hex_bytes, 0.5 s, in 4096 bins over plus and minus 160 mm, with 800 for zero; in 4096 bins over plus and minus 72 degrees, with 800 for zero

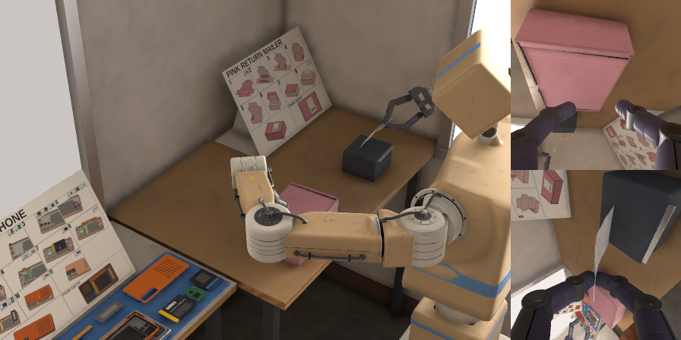R 385 1154 1909, -80 60 -3, 56 74 -38, 0, tips 0 -7 145, 0 4 145. L 32 1179 1541, 20 77 61, -95 0 32, 42, tips 0 29 146, 0 -29 147. Base. Camera 2135, 0 57 82, 100 0 0

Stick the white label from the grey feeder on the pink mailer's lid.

29B70FB578117EB7E2FFF8008008008008008008028007FF800800800ABB800800800800800800800800800
